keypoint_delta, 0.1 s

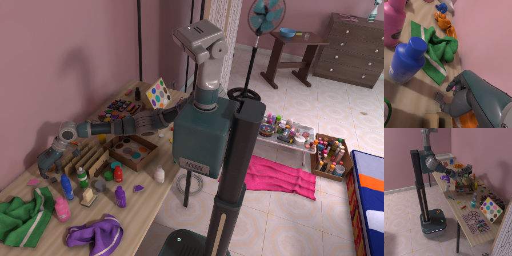R -529 943 821, -10 99 10, -72 0 -70, 16, tips 15 25 125, 15 69 125, 6 43 74, -10 41 66, -21 39 60. Base. Camera 988, 5 61 79, 100 -9 0

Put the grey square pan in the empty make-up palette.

R500503500503499504497499498t500500500i500500500m500500499r500500499l500500500 B500500500
